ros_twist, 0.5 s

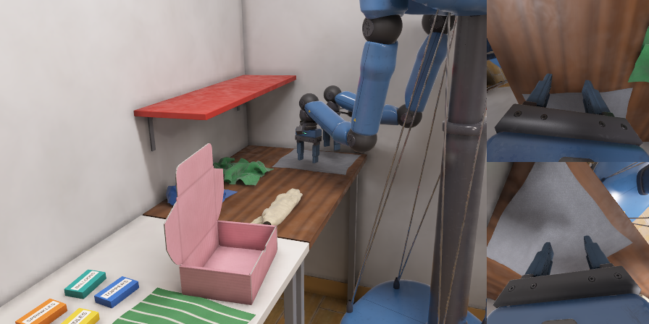R 462 -120 78, 0 0 -100, -94 34 0, 60. L 440 89 79, 0 4 -100, 100 3 0, 60. Base. Camera -588 1535 642, 66 -69 -31, -73 -68 -5

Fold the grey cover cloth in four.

right_twist: {linear: {x: -0.017, y: -0.051, z: -0.002}, angular: {x: 0.00, y: 0.00, z: -1.09}}
right_gripper: {position: 0.050}
left_twist: {linear: {x: -0.049, y: -0.053, z: -0.004}, angular: {x: -0.03, y: -0.01, z: 0.12}}
left_gripper: {position: 0.049}
cmd_vel: {linear: {x: 0.000, y: 0.000}, angular: {z: 0.000}}
